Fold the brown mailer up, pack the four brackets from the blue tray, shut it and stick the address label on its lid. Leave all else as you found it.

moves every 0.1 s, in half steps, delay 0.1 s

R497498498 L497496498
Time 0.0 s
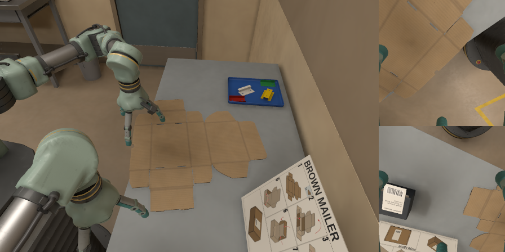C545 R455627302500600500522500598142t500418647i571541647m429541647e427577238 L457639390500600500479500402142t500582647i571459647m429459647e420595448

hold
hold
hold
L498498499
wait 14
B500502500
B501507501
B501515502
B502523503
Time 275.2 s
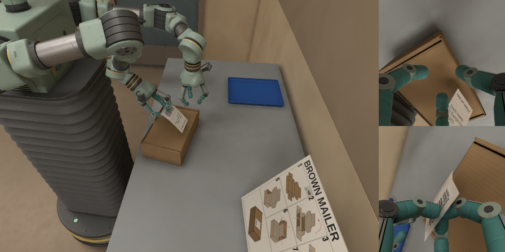C545 R479653421573564477439576519000t500490632i504502633m494502632e457563393 L502654441500600500595500470041t500529647i525486646m475486647e472596504

hold
R495520496e502516507 L494498495
R492540497498500499500e503526522 L490500490
R484550498e500530540 L484502481
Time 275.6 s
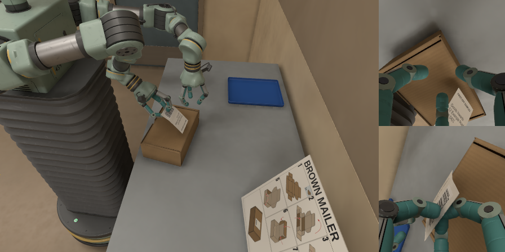C545 R479656421573564477439577519000t500490632i504502633m494502632e457564395 L502654440500600500595500470041t500529647i525486646m475486647e472596504

R476544502e498528543 L480506473
R471538506e498526540 L474508464
R471536506e497526538 L469510457
R474540505500500503500e499530529 L460516443
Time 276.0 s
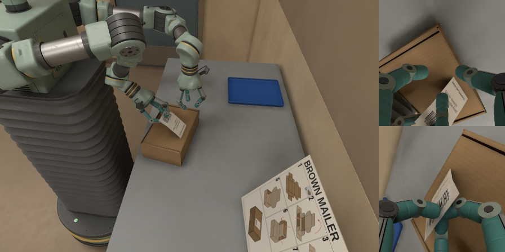C545 R475663422573564477439577519000t500490632i504502633m494502632e456569403 L498656435500600500595500470041t500529647i525486646m475486647e472598501

R476542505502500504500e500534520 L451524432
R480540503502500507500e504530505 L443532426
R484534501503500510500 L442538427
R490526500503500512500 L447542444
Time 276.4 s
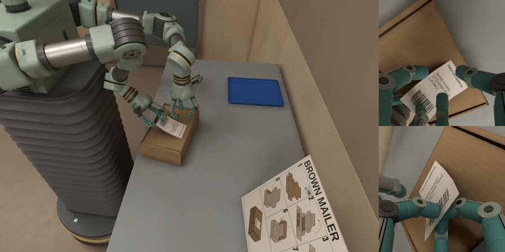C545 R472670423571566478436575519000t500490632i504502633m494502632e456573406 L490661425500600500595500470041t500529647i525486646m475486647e472602492

R494518501503500512500e510518466 L457542461
R497510500e509516467 L469542477
L479538487
L485536494
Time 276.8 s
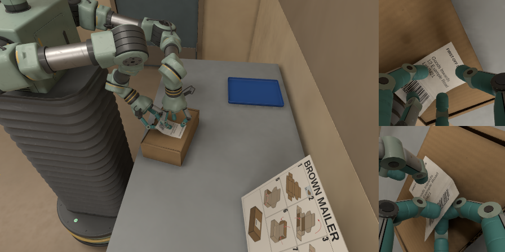C545 R471673423568571478433571520000t500490632i504502633m494502632e457576402 L485668419500600500595500470041t500529647i525486646m475486647e471608488

L492530497
L496524499
L497518500
L497512500
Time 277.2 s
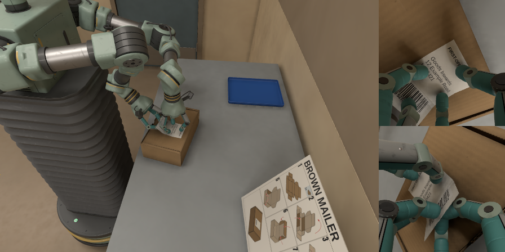C545 R472673423567571479432571521000t500490632i504502633m494502633e457576401 L484672419500600500595500470041t500529647i525485646m475486646e470610488

hold
Li501500501m500499501
hold
Rt500519484i474485470m526486472
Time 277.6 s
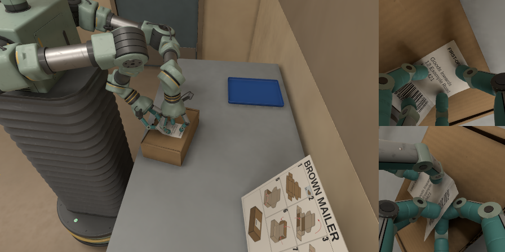C545 R472673423567571479432571520000t500490632i504502633m494503633e458576401 L484672419499600500595500470042t500529647i525485646m475486646e470610487

hold
Rt500510493i485491487m515492488 Lm499499501
Rt500499500i499499500m500499500
Rt500498500i501500500m499500500
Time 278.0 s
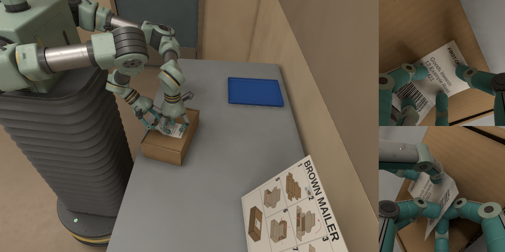C545 R472673423567571479432571521000t500490633i505503634m494503634e458576401 L484673419499600500595500470042t500529647i525485646m475485646e470611487

Rt500497499i502501499m498501499
Rt500497498i503501498m498501498 Li501501501m499500501
R496498499t500492499i509505498m493504498
Ri509505499m492505499 Lm499500501
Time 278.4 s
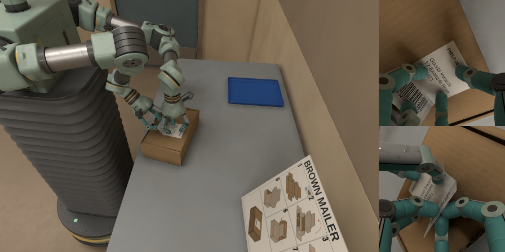C545 R472673423568571479432571521008t500485632i509505633m490505632e457576401 L484673419500600500595500470042t500528646i525485647m475485647e470611488

Rt500497501m494504500
Lt500501501i502501501
hold
hold
